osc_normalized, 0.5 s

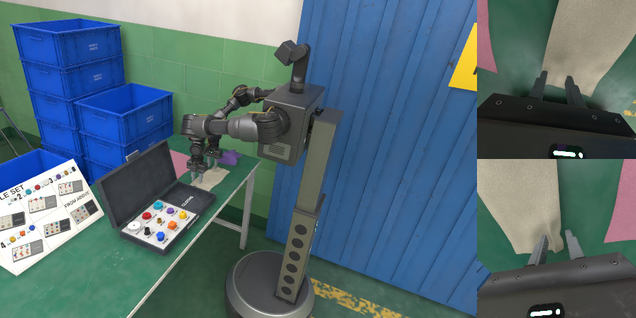R 523 -136 828, 0 0 -100, 100 3 0, 35. L 517 50 827, 0 0 -100, -100 -3 0, 36. Base. Camera -281 1333 1845, 34 -80 -50, -90 -44 8

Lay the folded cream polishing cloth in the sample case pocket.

[-0.002, -0.003, 0.183, 0.000, 0.000, 0.000, 0.37, -0.002, 0.001, 0.181, 0.000, 0.000, 0.000, 0.35, 0.000, 0.000, 0.000]
